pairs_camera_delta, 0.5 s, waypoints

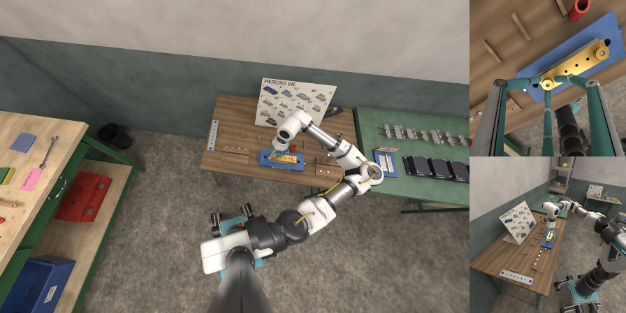R 231 -8 937, 0 38 92, 33 87 -36, 32, tips 0 -22 200, 20 12 199, -19 11 200. Base. Camera 939, 0 -37 -93

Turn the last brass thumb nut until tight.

position x=+0 y=+0 z=-1 rotation rx=-0.2 ry=-25.7 rz=-62.2 grip=-1 thumb thumb_x=+0 thumb_y=+0 thumb_z=+0 index index_x=+0 index_y=+0 index_z=+0 middle middle_x=+0 middle_y=+0 middle_z=+0 | base forward=+0 left=+0 turn_left=+0.0
